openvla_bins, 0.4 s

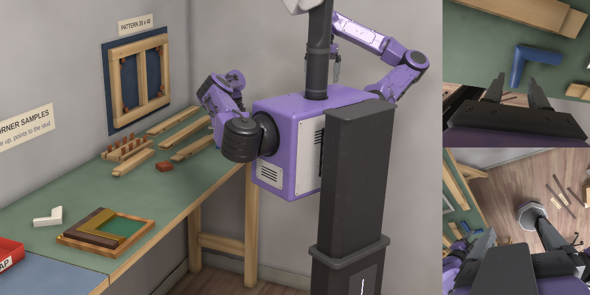R 361 -252 1996, 0 93 36, 88 17 -45, 94. L 44 -41 2083, 1 94 35, 43 -32 84, 48. Base. Camera 761, 0 -93 -36

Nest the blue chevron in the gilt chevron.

128 128 128 128 128 128 255 128 129 128 128 128 128 131 128 128 128
